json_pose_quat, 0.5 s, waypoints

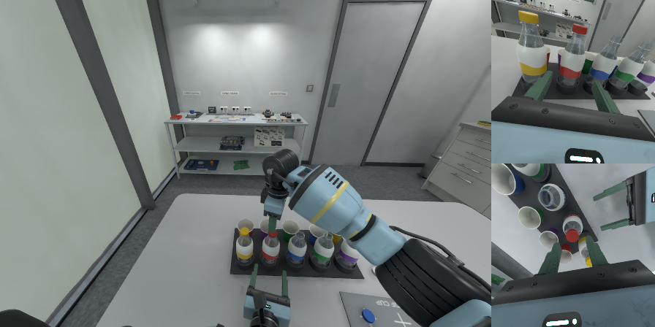R 544 28 230, 0 -1 -100, -99 13 0, 47. L 455 22 104, 98 3 -18, 3 -100 -1, 76. Base. Camera 171 26 646, 84 22 -49, 25 -97 0
{"right": {"position": [0.544, 0.028, 0.230], "rotation": [0.003, 0.659, -0.752, 0.005], "gripper": 0.047}, "left": {"position": [0.455, 0.022, 0.104], "rotation": [0.014, -0.768, -0.006, -0.640], "gripper": 0.076}, "base": [0.000, 0.000, 0.000]}

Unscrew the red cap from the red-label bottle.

{"right": {"position": [0.544, 0.026, 0.229], "rotation": [0.003, 0.659, -0.752, 0.004]}, "left": {"position": [0.456, 0.020, 0.104], "rotation": [0.015, -0.768, -0.005, -0.640]}, "base": [0.000, 0.001, 0.000]}
